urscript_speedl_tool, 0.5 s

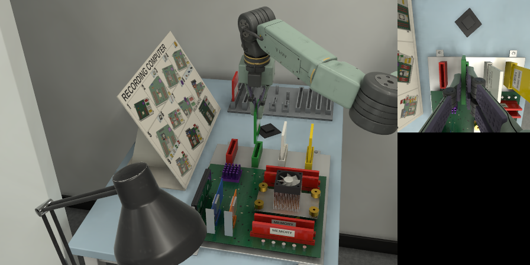R 119 657 1126, 2 99 11, 97 1 -25, 6. Base. Camera 809, -3 54 84, 100 5 0

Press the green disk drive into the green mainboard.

speedl(in_tool([-0.047, 0.009, 0.019, 0.00, 0.00, 0.00]), a=5)
rq_move(255)
set_base([0.000, 0.000, 0.000])
